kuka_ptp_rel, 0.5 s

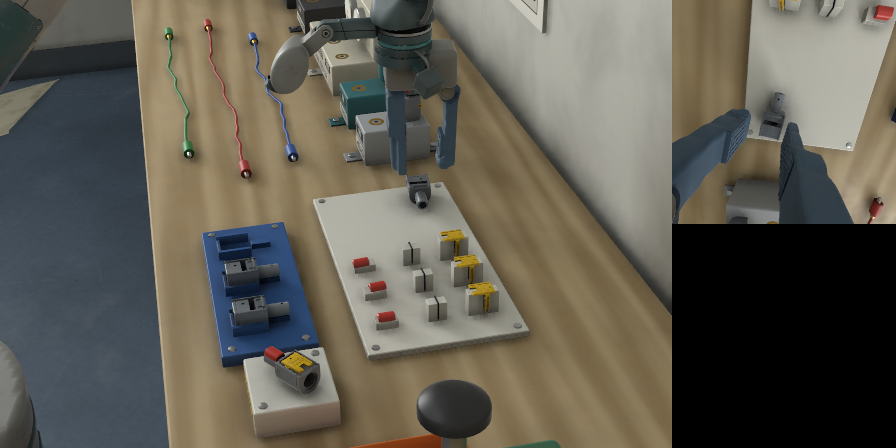R joints -31 39 76 0 65 -61, 584 333 63, 0 0 -100, -100 -4 0, 37. Torso joints 19. Base. Camera 525 -846 681, -2 86 -51, 100 0 -5

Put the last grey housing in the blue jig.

PTP_REL {A1 -0.02, A2 0.39, A3 -0.08, A4 0.09, A5 -0.40, A6 -1.03}
